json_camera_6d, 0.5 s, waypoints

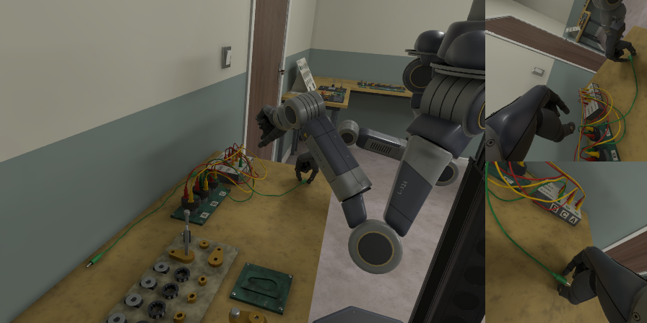R 229 65 1173, -7 91 41, -81 -29 51, 9, tips 15 30 124, 15 64 125, 7 44 74, -10 41 66, -22 39 59. L 57 -61 889, -52 56 65, -20 66 -73, 8, tips 15 -30 124, 15 -63 125, 7 -44 74, -10 -40 66, -22 -39 59. Base. Camera 1333, 6 -91 -40
{"right": {"position": [0.229, 0.065, 1.173], "rotation": [-0.580, 0.294, -0.759, -0.811, -0.294, 0.506], "gripper": 0.009, "thumb": [0.015, 0.030, 0.124], "index": [0.015, 0.064, 0.125], "middle": [0.007, 0.044, 0.074], "ring": [-0.010, 0.041, 0.066], "little": [-0.022, 0.039, 0.059]}, "left": {"position": [0.057, -0.061, 0.889], "rotation": [0.834, 0.502, 0.230, -0.196, 0.659, -0.727], "gripper": 0.008, "thumb": [0.015, -0.030, 0.124], "index": [0.015, -0.063, 0.125], "middle": [0.007, -0.044, 0.074], "ring": [-0.010, -0.040, 0.066], "little": [-0.022, -0.039, 0.059]}, "base": [0.000, 0.000, 0.000]}

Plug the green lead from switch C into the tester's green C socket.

{"right": {"position": [0.229, 0.066, 1.174], "rotation": [-0.586, 0.291, -0.756, -0.807, -0.295, 0.512], "gripper": 0.000, "thumb": [0.015, 0.036, 0.124], "index": [0.017, 0.055, 0.126], "middle": [0.007, 0.044, 0.074], "ring": [-0.010, 0.040, 0.065], "little": [-0.021, 0.039, 0.058]}, "left": {"position": [0.057, -0.061, 0.889], "rotation": [0.835, 0.499, 0.231, -0.194, 0.660, -0.725], "gripper": 0.008, "thumb": [0.015, -0.030, 0.124], "index": [0.015, -0.063, 0.126], "middle": [0.007, -0.044, 0.075], "ring": [-0.010, -0.040, 0.066], "little": [-0.021, -0.039, 0.059]}, "base": [0.000, 0.001, 0.000]}
